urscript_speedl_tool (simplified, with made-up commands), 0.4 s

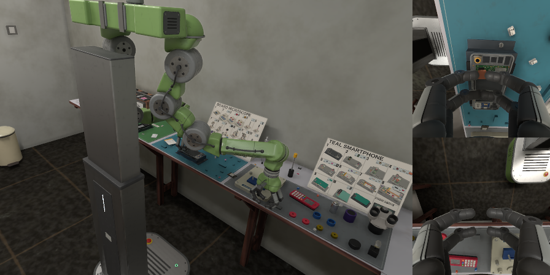R 295 708 834, 0 100 0, -77 0 63, 18, tips 18 -17 131, 18 17 131, -18 17 130, -18 -17 130. L -66 766 1352, 14 98 -11, 63 0 78, 8, tips 19 13 131, 18 -11 131, -18 -6 129, -18 6 129. Base. Camera 807, 3 45 89, 100 -7 0

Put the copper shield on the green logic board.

right: speedl(in_tool([0.000, 0.000, 0.000, 0.00, 0.00, 0.00]), a=5)
right: rq_move(220)
right: set_thumb([0.000, 0.000, 0.000])
right: set_index([0.000, 0.000, 0.000])
right: set_middle([0.000, 0.000, 0.000])
right: set_ring([0.000, 0.000, 0.000])
left: speedl(in_tool([0.002, -0.002, 0.014, 0.00, 0.04, 0.08]), a=5)
left: rq_move(255)
left: set_thumb([0.000, 0.000, 0.000])
left: set_index([0.000, 0.000, 0.000])
left: set_middle([0.000, 0.000, 0.000])
left: set_ring([0.000, 0.000, 0.000])
set_base([0.000, 0.000, 0.000])
